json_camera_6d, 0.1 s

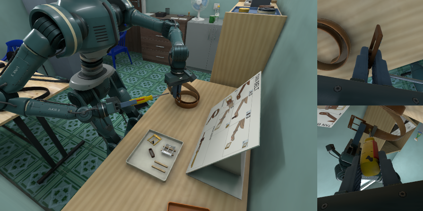R -116 -15 726, 91 -26 33, -33 3 94, 28. L 87 -53 775, 1 76 65, -91 28 -32, 8. Base. Camera 568, -1 -78 -63
{"right": {"position": [-0.116, -0.015, 0.726], "rotation": [0.259, 0.964, 0.056, -0.335, 0.035, 0.942], "gripper": 0.028}, "left": {"position": [0.087, -0.053, 0.775], "rotation": [0.422, 0.583, -0.694, -0.907, 0.277, -0.319], "gripper": 0.008}, "base": [0.000, 0.000, 0.000]}

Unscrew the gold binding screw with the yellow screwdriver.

{"right": {"position": [-0.116, -0.016, 0.724], "rotation": [0.108, 0.904, 0.413, -0.413, -0.338, 0.846], "gripper": 0.001}, "left": {"position": [0.087, -0.053, 0.775], "rotation": [0.422, 0.584, -0.693, -0.906, 0.277, -0.318], "gripper": 0.000}, "base": [0.000, 0.000, 0.000]}
